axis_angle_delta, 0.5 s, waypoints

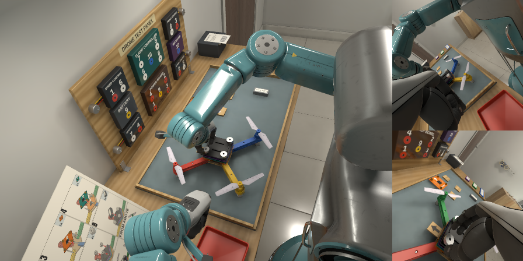R 517 -52 115, 0 0 -100, 4 -100 0, 31, tips 15 24 124, 24 70 126, 6 70 125. L 396 195 182, 0 0 -100, -8 100 0, 0, tips 21 -44 80, 17 -47 124, 6 -43 74. Base. Camera 234 378 778, 38 -54 -75, -88 -47 -11

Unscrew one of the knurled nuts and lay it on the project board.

right position: -0.1 0.0 -1.4; rotation: -0.32 0.40 0.86 0.1; gripper: 1.9; thumb: 0.0 0.6 0.0; index: 0.0 -0.7 0.0; middle: 0.0 -0.7 0.0
left position: 0.0 0.0 0.0; rotation: -0.68 -0.43 -0.60 0.1; thumb: 0.1 0.0 -0.1; index: -0.1 -0.1 0.1; middle: 0.0 0.0 0.0
